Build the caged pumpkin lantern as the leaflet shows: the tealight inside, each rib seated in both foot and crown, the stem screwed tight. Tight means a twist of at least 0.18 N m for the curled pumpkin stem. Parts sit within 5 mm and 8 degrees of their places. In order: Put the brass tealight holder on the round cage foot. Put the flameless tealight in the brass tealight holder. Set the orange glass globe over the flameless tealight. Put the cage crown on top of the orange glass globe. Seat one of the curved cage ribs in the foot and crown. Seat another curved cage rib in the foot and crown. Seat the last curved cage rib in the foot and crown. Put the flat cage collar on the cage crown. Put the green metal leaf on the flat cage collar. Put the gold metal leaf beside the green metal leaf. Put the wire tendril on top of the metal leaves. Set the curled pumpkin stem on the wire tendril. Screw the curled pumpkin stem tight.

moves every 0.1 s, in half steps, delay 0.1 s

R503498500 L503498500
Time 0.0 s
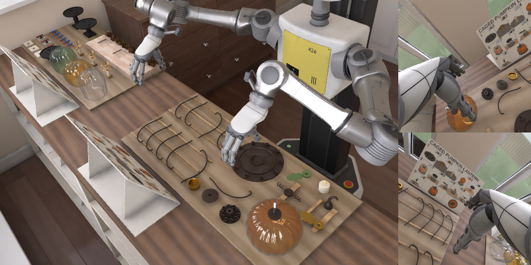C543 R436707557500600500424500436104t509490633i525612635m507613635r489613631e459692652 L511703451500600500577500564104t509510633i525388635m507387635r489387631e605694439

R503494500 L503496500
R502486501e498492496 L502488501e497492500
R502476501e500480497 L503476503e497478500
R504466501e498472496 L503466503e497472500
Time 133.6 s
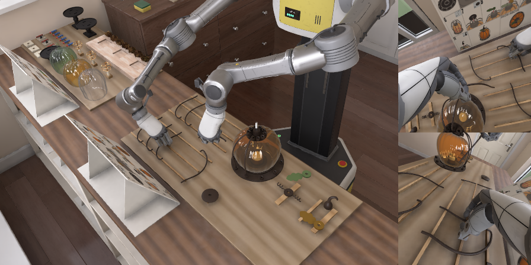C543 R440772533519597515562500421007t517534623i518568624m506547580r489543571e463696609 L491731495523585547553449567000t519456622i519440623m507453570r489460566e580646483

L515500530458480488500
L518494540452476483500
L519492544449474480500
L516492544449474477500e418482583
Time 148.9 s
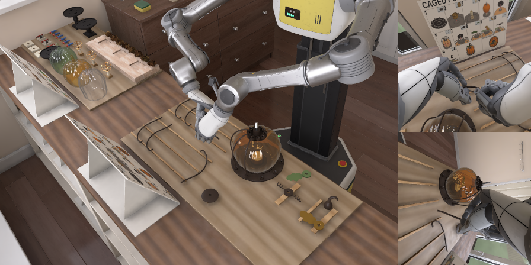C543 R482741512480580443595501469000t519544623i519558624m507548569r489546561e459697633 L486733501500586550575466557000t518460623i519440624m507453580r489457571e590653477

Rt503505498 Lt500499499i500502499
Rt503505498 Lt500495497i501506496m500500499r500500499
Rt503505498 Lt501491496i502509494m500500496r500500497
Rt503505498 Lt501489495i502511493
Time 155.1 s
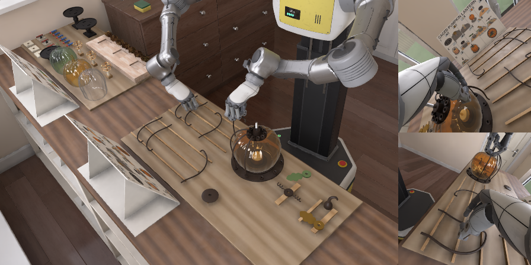C543 R467768578520597515562499421008t517533623i518568624m507547580r489543571e458687667 L512736517494599489580511559000t518457622i519442624m507453570r489459565e591656477

R508518504 L522508479498494501500
R504508502 L514504488
L508500494
hold
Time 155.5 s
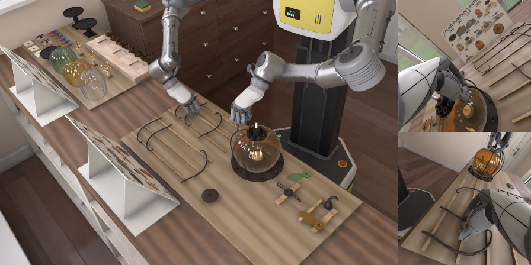C543 R468772579520597515562499421008t517533623i518568624m507547580r489543571e459689667 L515738513494599488577513562000t518457622i519442624m507453570r489459565e595658475

hold
hold
L503500500498502501500
L503504500e494496502
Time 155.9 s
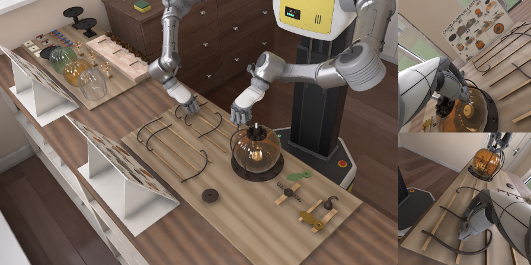C543 R467772579520597515562499421008t517533623i518568624m507547580r489543571e459689667 L515738513493599488577513562000t518457622i519442624m507453570r489459565e596658475

L503508500e494498502
L503510500e497508503
L503512500500502500500e503514500
L503510500e501514502
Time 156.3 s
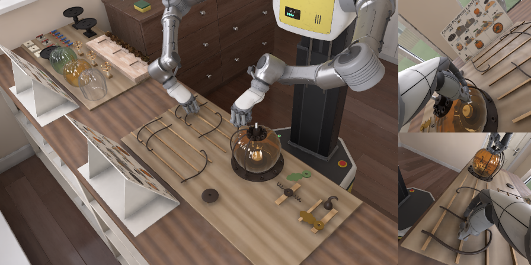C543 R467772579520597515562499421008t517533623i518568624m507547580r489543571e459689667 L515740513493599487578513561000t518457622i519442624m507453570r489459565e595658475

L504506499e497506503
Le498502501
L503500500
hold
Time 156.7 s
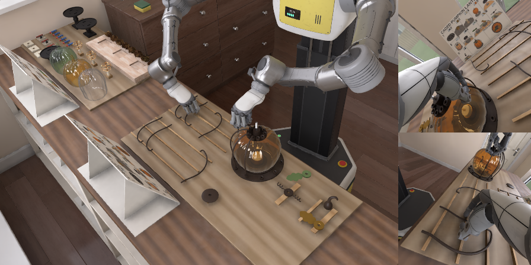C543 R467772579520597515562499421008t517533623i518568624m507547580r489543571e459689667 L516742513493599487578513561000t518457622i519442624m507453570r489459565e595660475

hold
Rt500503500i500497500 L503500500t501493497i501508496r500501501
Rt501506500i501494500 L503502500t500498499i500503499
L503500500t500501500i500499500r500499500
Rt501506499i501494499 Lr500499499
Rt501506500i500494500 L503496500t500501500i500499500
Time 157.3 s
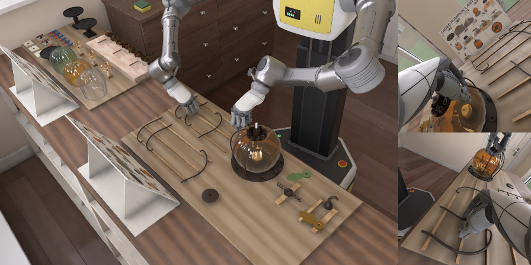C543 R467772579520597515562499421001t518538623i519564624m507547580r489543571e459689667 L516742513493599487578513561000t518458621i519441624m507453570r489460566e596660475

Rt501505500i500494500 L503494500t500501500i500499500
Rt501505500i501495500 L504482502t500503500i500497500
R503494500t500502499i500497498 L504466505t499507500i499492499m500500502r500499502
R503482500t500506497i501494496m500500498r500500498 L495450504504498499500t499510500i499490499m500500506r500498504e496458498
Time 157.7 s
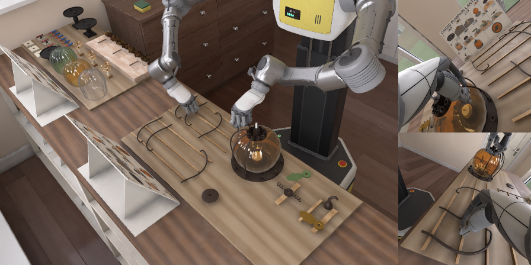C543 R467772579520597515562499421000t518543623i519559625m507547580r489543571e459689667 L516740513493599487578513561000t518460622i519439624m507453570r489459565e596659475

R504466499501498502500t500506496i501493495m500500496r500500497 L482440497512498495500t498512501i498489500m499500507r500498505
R507446489501496507500t500505498i501496498r500500497 L457444484522498489500t498512500i498489500m499500507r500499504
R508432475499494514500t500507497i501494497m500500497r500500497 L434454472532498486500t499510500i499491500m500500505r500499503
R515434453497488524500t501507498i501495498m500500497r500500497 L421462465540498485500t499506500i499494500m500500503e482450510
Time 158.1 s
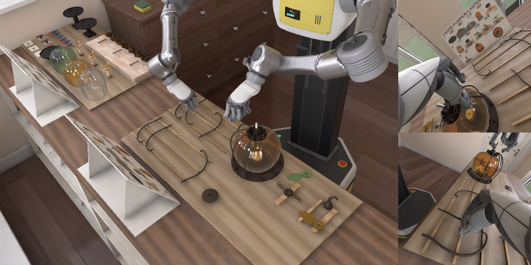C543 R468765578517597515563501422000t518543622i519558623m507547577r489544569e458685668 L511730512497600496578504563016t516473622i517427623m507453577r489457570e596649475

R520444434494482536500t500505498i500496498m500500497r500500497 L417466460541496486500
R524458423492478543500i501496498m500500497r500500497 L417470460541496486500
R525468421488476544500t500505498i501495498m500500497r500501497 L421474465538498486500
R525474421486476546500t500506498m500500497 L435486476532498489500m500500501
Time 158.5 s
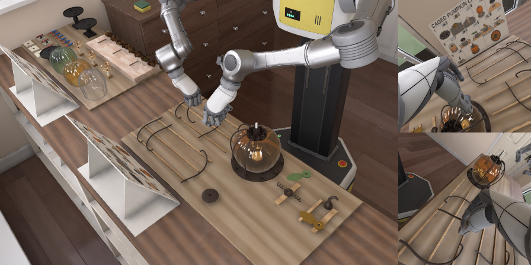C543 R470754564491599512570515430000t518543622i519558624m507547573r490544565e454682660 L493723505509596526575476561025t515478622i517421623m507453580r489457571e589641478

R525476421485478544500t501507497i501494497m500500497r500501498 L453500490525496492500
R525476421482478544500t501508497i501493496m500501497r500501498 L476516502516498497500
R525478421481476545500t501509496i502492495 L495524510
R525478421479476544500t501510496i502491495r499501498 L504516507501500502500
